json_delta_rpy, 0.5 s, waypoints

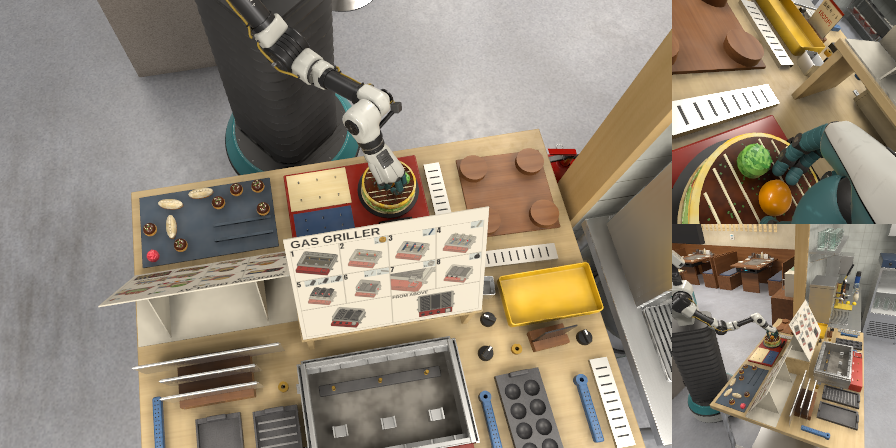R 634 -181 81, 0 0 -100, 99 -12 0, 37, tips 15 20 124, 24 72 125, 6 72 125, -10 40 61, -22 40 55. Base. Camera 1035 -771 1538, -27 26 -93, 73 68 -2

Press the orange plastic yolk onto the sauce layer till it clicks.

{"arm": {"position": {"x": -3.8, "y": 1.3, "z": 22.1}, "thumb": {"thumb_x": 0.1, "thumb_y": 0.5, "thumb_z": 0.1}, "index": {"index_x": 0.0, "index_y": -0.2, "index_z": 0.3}, "middle": {"middle_x": 0.0, "middle_y": 0.1, "middle_z": 0.0}, "ring": {"ring_x": 0.0, "ring_y": 0.0, "ring_z": 4.0}, "little": {"little_x": 1.0, "little_y": -1.0, "little_z": 4.0}}, "base": {"forward": 0.0, "left": -0.1, "turn_left": 0.0}}
